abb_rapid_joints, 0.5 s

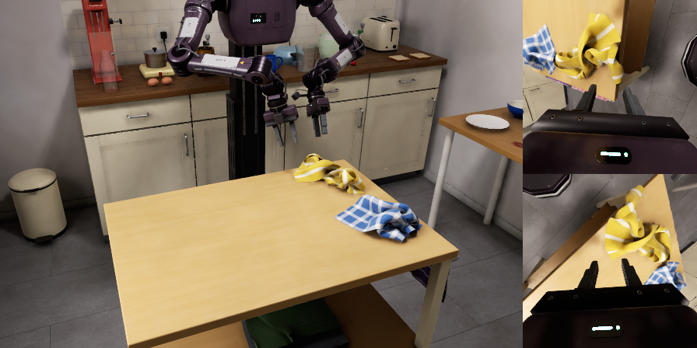R joints 47 32 -64 91 -68 -37 -19, 508 -67 947, 25 21 -95, 52 80 31, 43. L joints 11 41 -51 114 -18 -65 -12, 441 101 929, 52 -7 -85, -85 2 -53, 49. Torso joints 882. Base. Camera 1840 -709 1597, -82 33 -47, 37 93 0
T_ROB_R: MoveAbsJ [47.2,31.8,-63.5,90.9,-67.6,-36.7,-19.0], vmax, fine, tool0;
T_ROB_R: g_MoveTo 42.8;
T_ROB_L: MoveAbsJ [10.9,40.7,-51.4,114.4,-18.3,-64.8,-12.5], vmax, fine, tool0;
T_ROB_L: g_MoveTo 49.1;
Set_torso [882.1];
Set_base [0.0,0.0,0.0];

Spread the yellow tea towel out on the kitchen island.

T_ROB_R: MoveAbsJ [61.4,16.3,-73.7,64.3,-78.8,-27.4,-28.1], vmax, fine, tool0;
T_ROB_R: g_MoveTo 40.2;
T_ROB_L: MoveAbsJ [5.6,25.4,-33.5,106.5,-40.7,-73.2,-10.6], vmax, fine, tool0;
